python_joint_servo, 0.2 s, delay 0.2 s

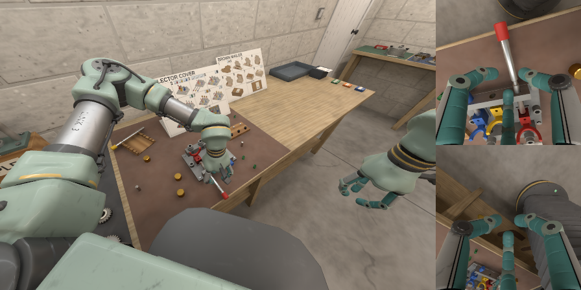R joints 107 64 -97 128 -116 112 55, 376 -300 992, 0 0 -100, -88 47 0, 23, tips 0 -20 147, 16 10 146, -16 9 146. L joints 102 28 -115 123 -114 81 -134, 391 104 887, 0 0 -100, -91 41 0, 36, tips 0 26 147, 22 -13 147, -23 -13 146. Torso joints 344. Base. Head 15 46. Camera 103 20 1379, 67 18 -72, 26 -97 0
right.servo_j([1.862, 1.123, -1.701, 2.228, -2.030, 1.949, 0.956])
right.gripper.move(0.023)
right.move_thumb(0.000, -0.020, 0.147)
right.move_index(0.016, 0.010, 0.146)
right.move_middle(-0.016, 0.009, 0.146)
left.servo_j([1.787, 0.489, -2.002, 2.151, -1.996, 1.412, -2.342])
left.gripper.move(0.036)
left.move_thumb(0.000, 0.026, 0.147)
left.move_index(0.022, -0.013, 0.147)
left.move_middle(-0.023, -0.013, 0.146)
torso.move(0.344)
base.move(0.000, 0.000, 0.000)
head.move(0.263, 0.806)

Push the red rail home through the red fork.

right.move_thumb(0.000, -0.021, 0.147)
right.move_index(0.017, 0.009, 0.146)
right.move_middle(-0.016, 0.010, 0.146)
left.servo_j([1.700, 0.396, -1.844, 2.231, -2.082, 1.580, -1.380])
left.move_middle(-0.022, -0.013, 0.147)
